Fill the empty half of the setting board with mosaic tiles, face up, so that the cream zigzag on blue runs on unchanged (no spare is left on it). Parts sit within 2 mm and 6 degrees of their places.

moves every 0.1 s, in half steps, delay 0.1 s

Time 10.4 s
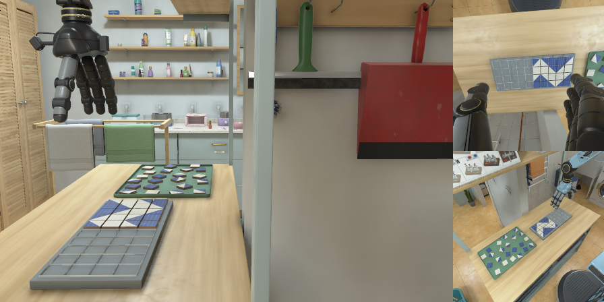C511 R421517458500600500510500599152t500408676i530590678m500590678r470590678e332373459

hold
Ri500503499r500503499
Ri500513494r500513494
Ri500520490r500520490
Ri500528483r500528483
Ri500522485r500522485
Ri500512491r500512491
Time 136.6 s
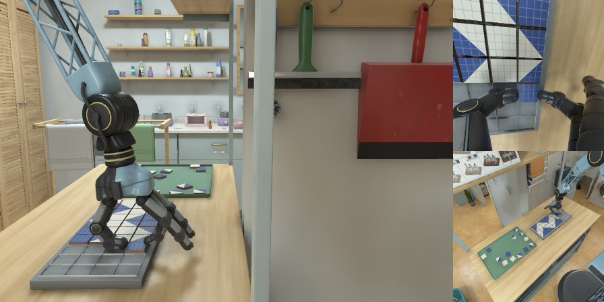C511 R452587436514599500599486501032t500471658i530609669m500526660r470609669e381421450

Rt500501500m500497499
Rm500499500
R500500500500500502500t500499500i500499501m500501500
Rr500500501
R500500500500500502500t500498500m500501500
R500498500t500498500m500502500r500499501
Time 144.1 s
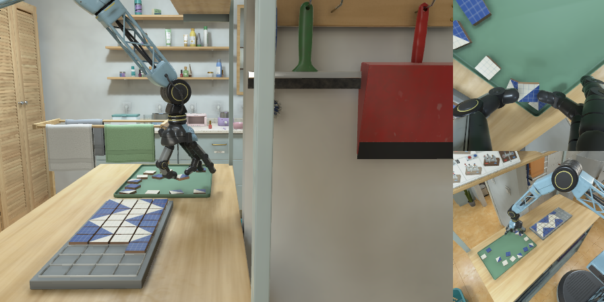C511 R461579554504600503575495566032t500471658i530606671m500526660r470611668e384428516

R482486391502518498500
R482488389502520498500
R482490391500520500500
R482492389500520500500
R484494389500520498500
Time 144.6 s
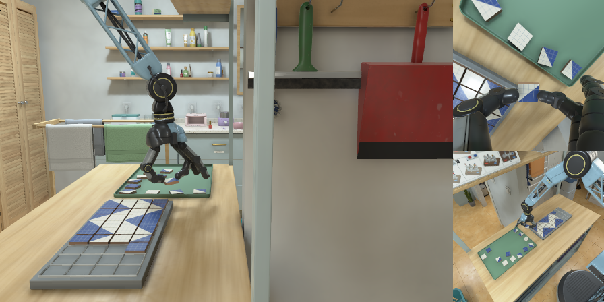C511 R456575526506600504585492552032t500471658i530606671m500526660r470606670e382417501

R482496389502520498500
R482496391502520498500
R482498391500522500500
R484498391500522498500
R482500391500520498500
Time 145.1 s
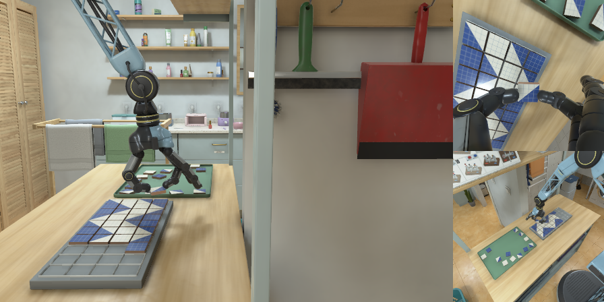C511 R452574497509600504593490535032t500471658i530606671m500526660r470606670e379411485

R482502389500520498500
R482502389500520498500
R482504391500520498500
R482506391500518498500
R484508391500516498500
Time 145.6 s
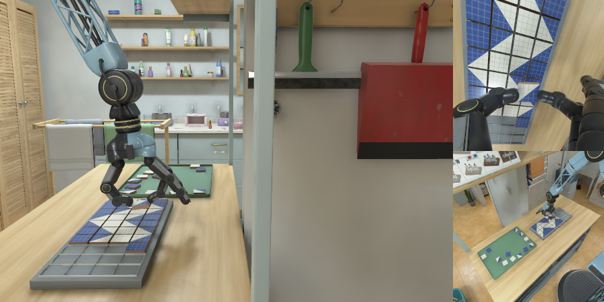C511 R446575465512599502598488515032t500471658i530606671m500526660r470606670e376408466

R484512397500516498500
R483514407500514498500
R486516425500510498500
R491516440500508498500
R494516458
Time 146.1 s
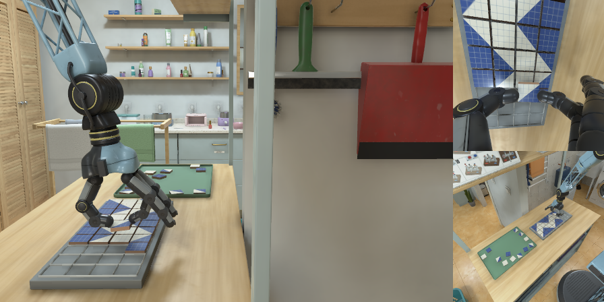C511 R443578443514599501599486504032t500471658i530606671m500526660r470606670e374410453

R494518472
R497518486
R500516494
R500512498
R500508500
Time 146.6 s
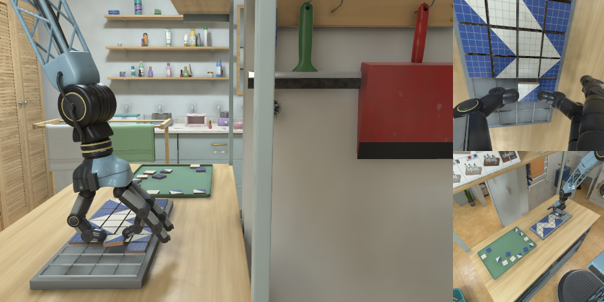C511 R442583436514599501599486502032t500471658i530606671m500526660r470606670e375414448

R500504500
R500502500
R500502500
hold
hold
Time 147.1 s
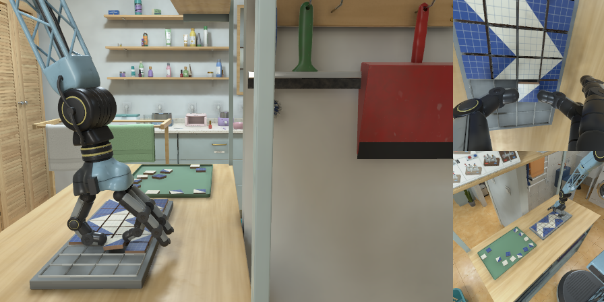C511 R442584436514599500599486502032t500471658i530606671m500526660r470606670e376415448

hold
R498504502
R498510502t500502499i500501500m500496499
R498510502i500501499r500501499
R500508500500502500500i500502499
Rr500502499
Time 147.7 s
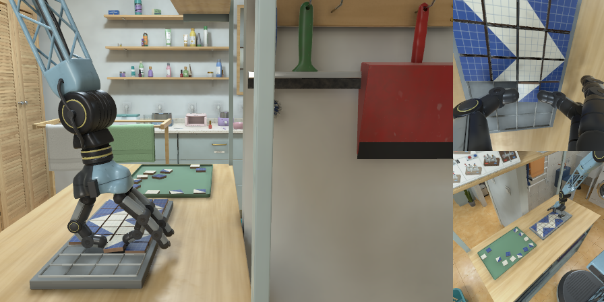C511 R441586436514599500599486502032t500471658i530606670m500526660r470606670e377416448

Ri500502499r500502499
Ri500501499r500502499
R498500502i500501499
hold
R500500500
Rm500498499
R500500500500500502500t500501500m500499500
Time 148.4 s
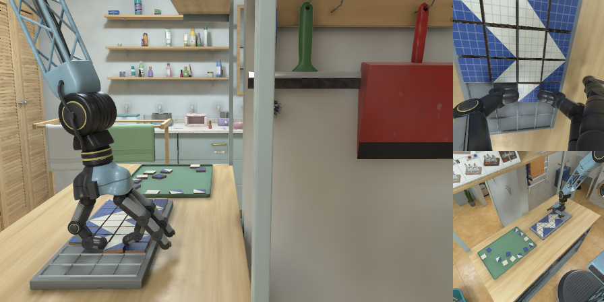C511 R441586436514599500599486501032t500471658i530609669m500526660r470609669e377416448

Rt500499500m500501500
R500500500500500502500
R500500500500500502500t500498500m500502500
R500498500t500497500i500506496m500504500r500506496
R500494500i500511493m500503500r500511492
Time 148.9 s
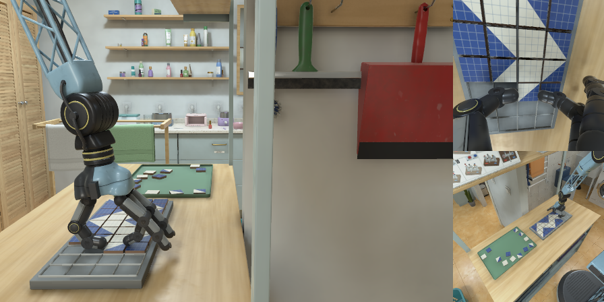C511 R441586436512599500599488501035t500470658i530610668m500528661r470610668e377417449

R500488500i500512491r500512491
R500484500i500509493r500510492
R500478502i500505495
R500472504i500503497
R499466518i500502498r500502498
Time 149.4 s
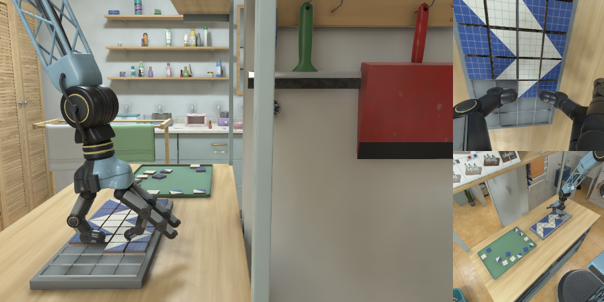C511 R441582437512599500599488501039t500468658i530623658m500530661r470623658e375413450

R498466538500500502500
R500470564
R499476584500502502500
R498482600
R498486608500502504500
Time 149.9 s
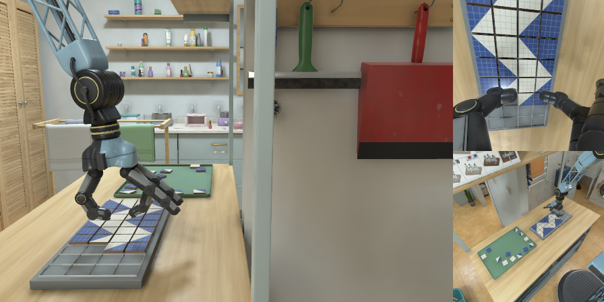C511 R441575451512599501599488500039t500468658i530624657m500530661r470624657e374408459

R498490610
R498494612498502504500
R498496612
R498498612500502502500
R498500612500502502500
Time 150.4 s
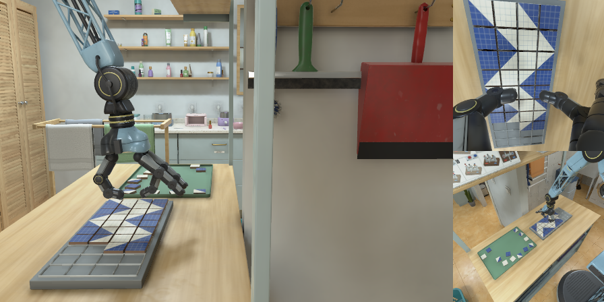C511 R441573481509600500600491499039t500468658i530624657m500530661r470624657e375405481

R498502610500502504500
R498502612e497510584
R498504612500502502500
R496508610500502502500
R496510610500502504500
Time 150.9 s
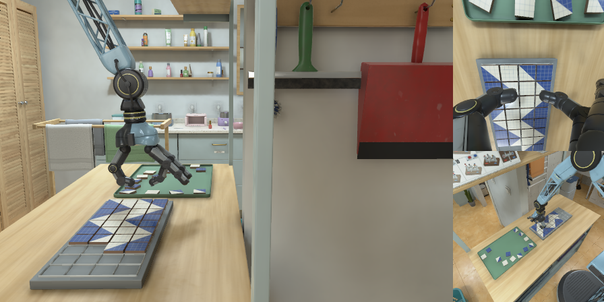C511 R440574510507600500600493496039t500468658i530624657m500530661r470624657e374406503

R498512610
R498514608500502502500
R496516598
R497518586
R498520568502500500500
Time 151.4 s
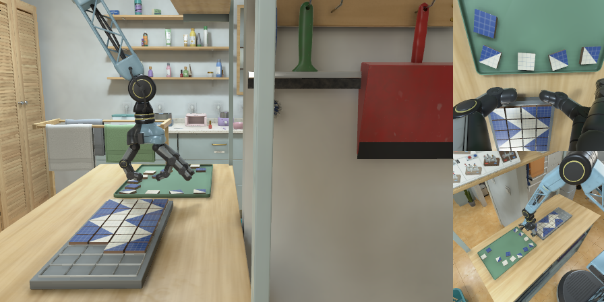C511 R439578539504600499600496495039t500468658i530624657m500530661r470624657e372413525

R499520550
R500520532
R501520520500500500500
R498518508
R500514502
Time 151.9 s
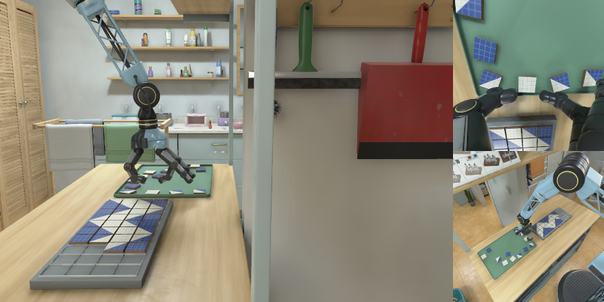C511 R439583548504600499600496495039t500468658i530624657m500530661r470624657e374419531

R500510498
R500508500
R500504500
R500502500
hold
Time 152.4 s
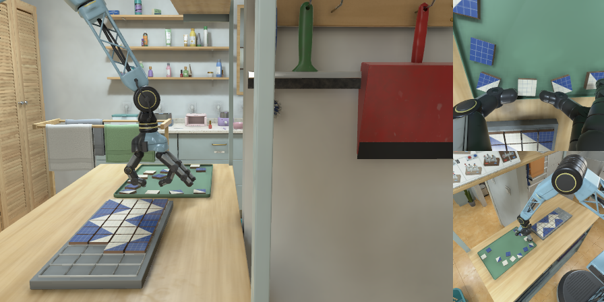C511 R439585548504600500600496495039t500468658i530624657m500530661r470624657e374420531

hold
R498512500500502504500
R498524500500502506500
R500528500
R500520500
R498510500
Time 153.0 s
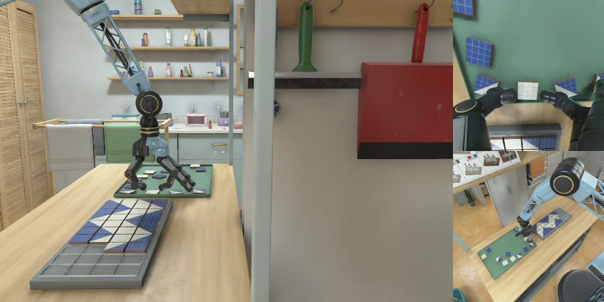C511 R439590548501600500600499494039t500468658i530624657m500530661r470624657e377424531

R500504498
hold
R500500500
hold
R500500500
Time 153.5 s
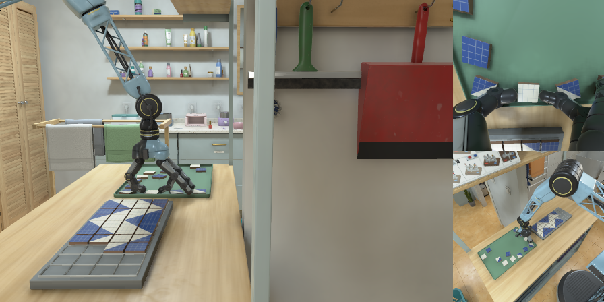C511 R439591548501600500600499494039t500468658i530624657m500530661r470624657e377425531

Rt500502500m500498499
Rt500506500m500494499
hold
Rm500495500
Rt500500499i500499501m500498499r500499501
Rt500501498i500495505m500497498r500495504
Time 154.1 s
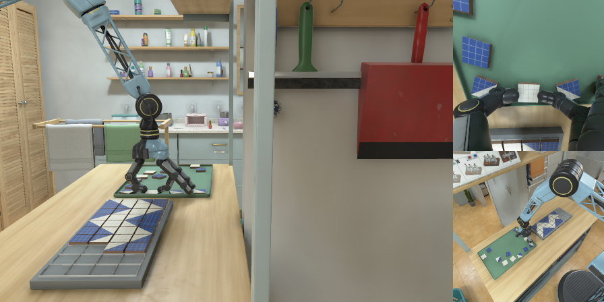C511 R439591548501600500600499494032t500471659i530624657m500526660r470624657e377425531

R500502500500500502500i500493506r500493506
R500498500t500502499i500493506m500496499r500492506
R500494500i500493505r500493505
R500490500i500493505r500493505
R500484500t500503499i500493505r500494504
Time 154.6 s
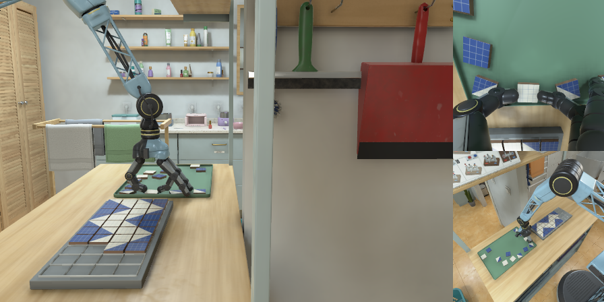C511 R439590548501600500600499494032t500470658i530614665m500526660r470615664e377424530

R500478498i500493505r500495504
R498472496i500494504r500495504
R497468484
R498464468500498498500r500495503
R497464442
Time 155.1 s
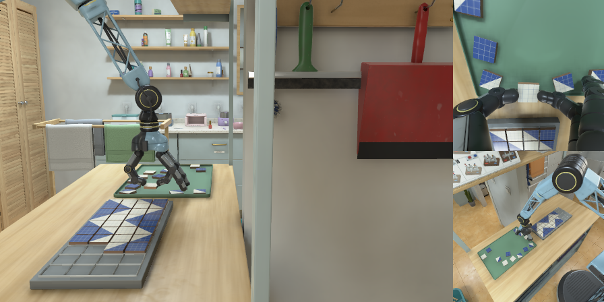C511 R439583546501600500600499494032t500471658i530607670m500526660r470608669e375420529

R493468420
R492476402500500498500
R492480392500498496500
R489482386500498496500
R491484386500498496500
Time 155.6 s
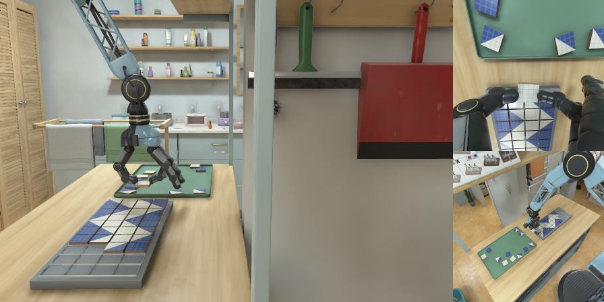C511 R437576520504600500600496496032t500471658i530607670m500526660r470605671e374408511

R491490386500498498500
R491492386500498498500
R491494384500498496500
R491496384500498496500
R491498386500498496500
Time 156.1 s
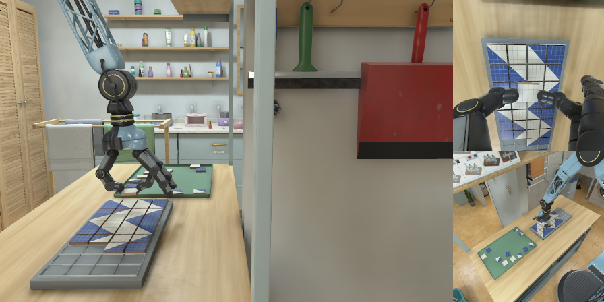C511 R435574493508600500600492498032t500471658i530607670m500526660r470605671e374404494

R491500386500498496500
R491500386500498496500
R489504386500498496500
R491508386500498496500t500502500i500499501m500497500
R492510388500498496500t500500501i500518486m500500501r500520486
